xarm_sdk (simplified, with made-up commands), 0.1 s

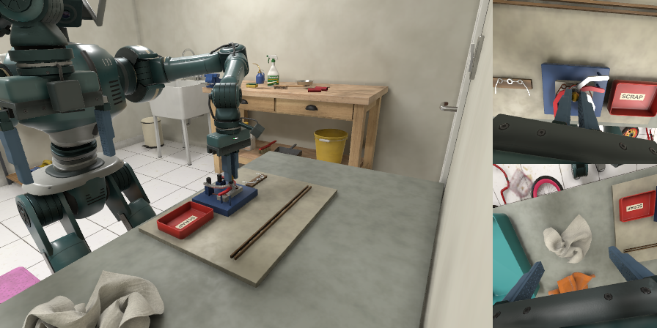R 477 -250 266, 0 0 -100, 0 100 0, 110. L 473 132 93, 0 0 -100, -17 -98 0, 12. Base. Camera 922 -444 413, -53 77 -37, 83 56 -3
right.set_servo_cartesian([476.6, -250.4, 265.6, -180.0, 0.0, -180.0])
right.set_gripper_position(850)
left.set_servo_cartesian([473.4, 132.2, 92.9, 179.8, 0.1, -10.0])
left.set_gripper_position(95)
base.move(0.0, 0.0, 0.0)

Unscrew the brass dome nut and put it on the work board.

right.set_servo_cartesian([476.3, -250.3, 266.0, -180.0, 0.0, -180.0])
left.set_servo_cartesian([472.4, 133.5, 94.9, 180.3, 0.0, 19.0])
left.set_gripper_position(56)
base.move(-0.2, 0.1, 0.0)
